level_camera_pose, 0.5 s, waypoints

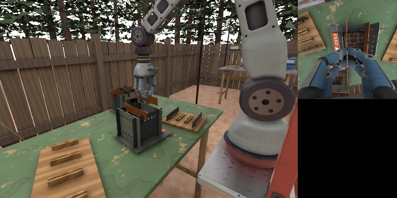R -20 204 660, 1 100 0, -78 1 -63, 0, tips 19 -6 145, 18 5 146, -18 5 146, -18 -6 146. Camera 414, -1 32 95, 100 2 0
R495551415501600500422501437000t500500500i500500500m500500500r500500500

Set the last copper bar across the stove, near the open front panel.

R493555414501600500426501433000t500524484i500464474m500463473r500535474
